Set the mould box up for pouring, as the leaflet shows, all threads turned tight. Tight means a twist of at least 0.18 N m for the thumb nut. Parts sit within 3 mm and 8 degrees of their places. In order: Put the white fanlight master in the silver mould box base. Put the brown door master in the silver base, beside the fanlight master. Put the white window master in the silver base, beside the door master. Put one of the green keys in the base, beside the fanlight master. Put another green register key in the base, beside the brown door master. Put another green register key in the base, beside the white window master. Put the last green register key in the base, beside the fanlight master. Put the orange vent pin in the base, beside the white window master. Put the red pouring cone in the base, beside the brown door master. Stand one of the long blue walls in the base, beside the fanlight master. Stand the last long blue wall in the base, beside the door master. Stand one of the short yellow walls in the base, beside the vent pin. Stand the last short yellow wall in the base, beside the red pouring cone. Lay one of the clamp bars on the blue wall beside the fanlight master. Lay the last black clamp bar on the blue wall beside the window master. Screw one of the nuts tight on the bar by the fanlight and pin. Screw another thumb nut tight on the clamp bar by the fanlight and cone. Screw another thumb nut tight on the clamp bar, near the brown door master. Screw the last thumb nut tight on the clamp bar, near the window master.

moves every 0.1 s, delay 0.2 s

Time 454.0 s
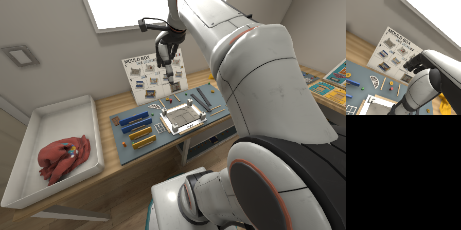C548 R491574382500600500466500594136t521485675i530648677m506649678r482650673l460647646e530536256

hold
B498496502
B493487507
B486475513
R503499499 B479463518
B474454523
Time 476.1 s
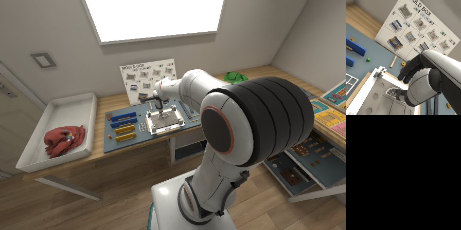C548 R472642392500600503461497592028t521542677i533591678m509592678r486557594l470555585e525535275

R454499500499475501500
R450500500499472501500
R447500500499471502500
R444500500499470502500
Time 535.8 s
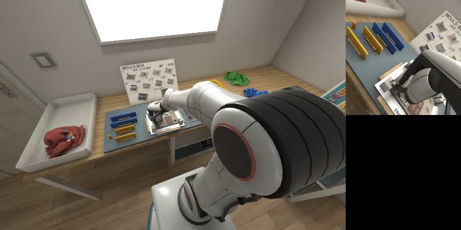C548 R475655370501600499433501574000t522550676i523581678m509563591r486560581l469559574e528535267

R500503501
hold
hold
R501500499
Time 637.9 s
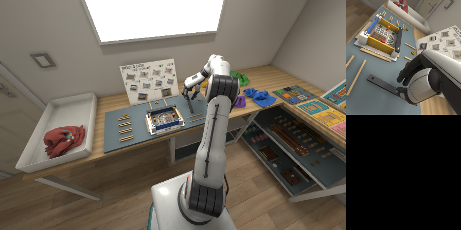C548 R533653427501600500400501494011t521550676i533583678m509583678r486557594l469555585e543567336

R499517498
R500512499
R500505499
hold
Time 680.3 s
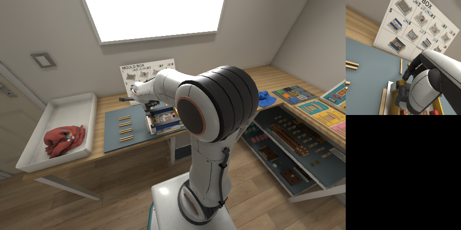C548 R459651391499600500507500600007t524546654i525586657m509564589r486560579l469559572e516537285

R500499498500546499500
R500500498499549499500
R500500498499551499500
R500501498499552499500
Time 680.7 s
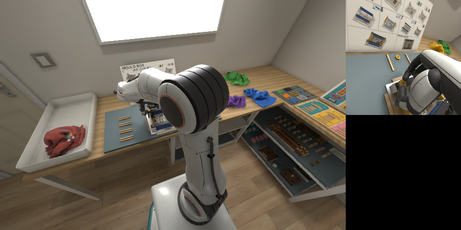C548 R460651391499600501562499578007t524546654i525585656m509564589r486560579l469559572e504542295

R499501499499552500500
R499501499498553500500
R499501499498554500500
R499502500498555501500
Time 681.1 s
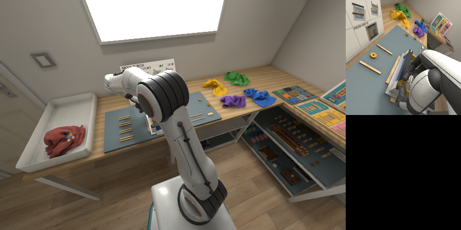C548 R459650391501600502599499511007t524546654i525585656m509564589r486560579l469559572e491554311

R500502500499556501500
R500502501499556502500t502508497i501493497r499501500
R500502501499553502500
R500501501499549502500t502505499i501496499r500501500
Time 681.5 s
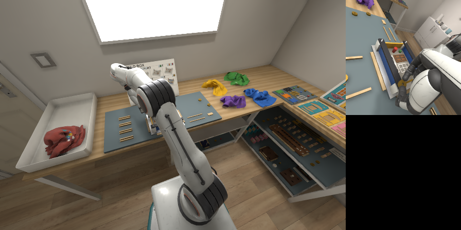C548 R459650391502600501575499434007t524546654i525585656m509564589r486560579l469559572e489569327

R501501501499545502500t500501500i500499500r501500500
R501501501499541502500t500499500i500501500
R501501501500525503500t500498500i500502500
R502501500500493503500t501497500i500502500
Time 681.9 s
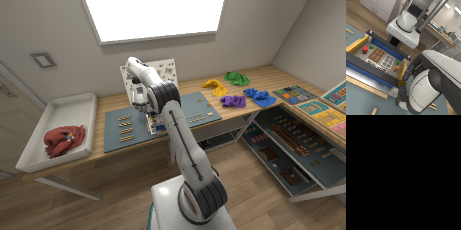C548 R458651391503600500513500401007t524546654i525585656m509564589r486561580l469559573e496571333

R501500498500469502500t500497500i499502500
R500500498500459501500t500496500i499505500m500499505r499499502l500499502
R500500498499453501500t500498500m500499508r499499505l501496504
R501500497499448500500m500499508r499498505l501497507
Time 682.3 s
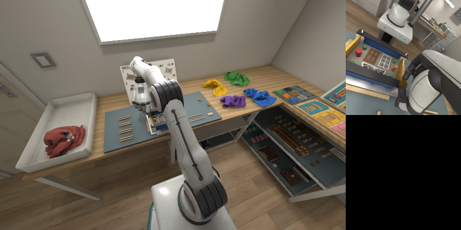C548 R459651391501600501535500407013t524542654i525589656m509563590r486560580l469559573e493571332

R502499498500445499500t500500501m500500509r500498509l500499504
R502498498500443499500m500499508l500500503
R502498499500442499500r500499507l501500502
R502498499500444499500m500500503r500500503l501500502
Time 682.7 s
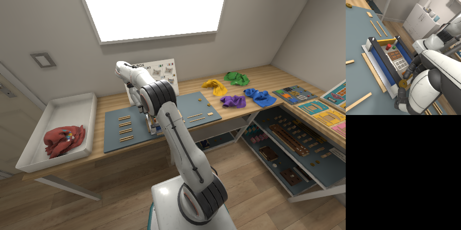C548 R459651391500600500587500451015t524541655i524592656m509562601r486558588l469556579e489562320

R502498499500445500500r500500502l501500502
R502499499500446500500r500500501l500500503
R502499499500447500500
R501499500500449500500l500500502
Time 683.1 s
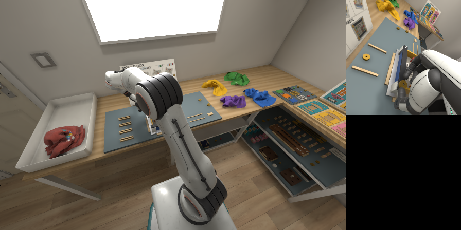C548 R460651391500600499591500541015t524541655i524593656m509562605r486557593l470556582e496548303

R501498500501451501500l501500502
R502499499501451501500
R502499499500455501500
R501498499500464501500
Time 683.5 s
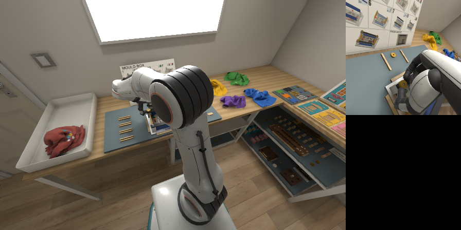C548 R459651392501600499547500588015t524541655i524593656m509562605r486557594l470556584e510539290

R501498500501473502500
R501499500501477502500
R501499500500478501500
R501499500500478501500
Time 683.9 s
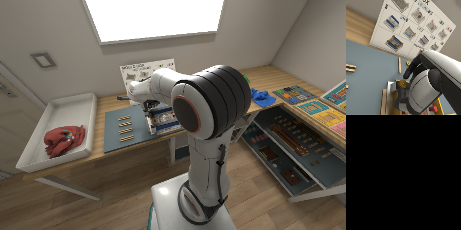C548 R459651392501600499498501600015t524541655i524593656m509562605r486557594l470556585e517537285

R501499500500481501500
R501499500500484501500
R501499500500485501500
R501499500500485501500
